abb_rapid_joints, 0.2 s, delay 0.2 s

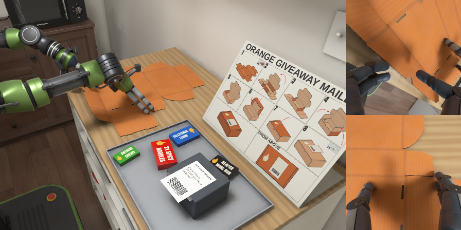R joints -5 0 91 40 -65 74, 574 -126 19, 52 -3 -85, 0 -100 4, 126, tips 0 -75 146, 12 74 147, -12 75 146. L joints -21 -21 114 36 -39 129, 414 38 47, 33 -20 -92, 55 -75 36, 48, tips 0 33 130, 12 -34 130, -12 -32 130. Torso joints 731. Base. Camera 234 -932 624, 41 67 -62, 86 -51 1
T_ROB_R: MoveAbsJ [-4.6,0.4,91.2,40.2,-65.0,73.7], vmax, fine, tool0;
T_ROB_R: g_MoveTo 126.1;
T_ROB_R: Set_thumb [0.0,-75.1,145.8];
T_ROB_R: Set_index [11.5,73.7,146.7];
T_ROB_R: Set_middle [-11.5,74.6,146.4];
T_ROB_L: MoveAbsJ [-20.9,-21.4,113.7,36.5,-39.2,128.5], vmax, fine, tool0;
T_ROB_L: g_MoveTo 48.2;
T_ROB_L: Set_thumb [0.0,32.8,129.7];
T_ROB_L: Set_index [11.5,-33.6,129.6];
T_ROB_L: Set_middle [-11.5,-31.5,130.5];
Set_torso [731.2];
Set_base [0.0,0.0,0.0];

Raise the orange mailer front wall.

T_ROB_R: MoveAbsJ [-5.5,1.0,88.0,38.5,-63.9,73.2], vmax, fine, tool0;
T_ROB_R: g_MoveTo 117.2;
T_ROB_R: Set_thumb [0.0,-72.6,146.7];
T_ROB_R: Set_index [11.5,73.6,146.7];
T_ROB_R: Set_middle [-11.5,64.2,149.6];
T_ROB_L: MoveAbsJ [-16.7,-13.0,112.6,35.8,-54.5,135.5], vmax, fine, tool0;
T_ROB_L: g_MoveTo 42.2;
T_ROB_L: Set_thumb [0.0,33.5,129.7];
T_ROB_L: Set_index [11.5,-21.2,126.9];
T_ROB_L: Set_middle [-11.5,-31.7,130.5];
Set_torso [729.7];
Set_base [0.1,-0.1,0.0];
